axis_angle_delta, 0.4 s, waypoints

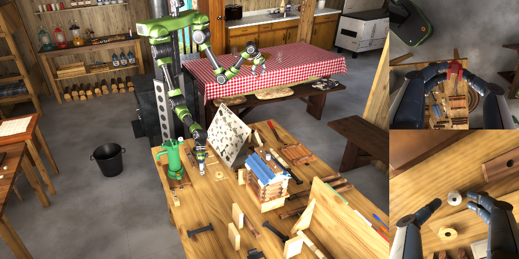R 617 -484 33, -1 0 -100, -63 78 1, 47, tips 0 -33 146, 12 32 147, -12 32 146. L 521 370 371, 0 1 -100, 67 74 1, 18, tips 0 18 144, 12 -17 145, -12 -17 145. Base. Camera 1502 -1483 1190, -57 62 -54, 76 65 -7

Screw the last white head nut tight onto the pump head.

right position: 0.0 0.0 -1.2; rotation: -0.26 -0.06 -0.96 0.8; gripper: 4.8; thumb: 0.0 0.0 0.0; index: 0.0 0.0 0.0; middle: 0.0 0.0 0.0
left position: 0.0 0.1 0.0; rotation: -0.52 -0.14 0.84 0.3; gripper: 0.4; thumb: 0.0 -2.3 -1.0; index: 0.0 2.0 -0.9; middle: 0.0 2.2 -1.0
base: 0.0 0.0 0.0
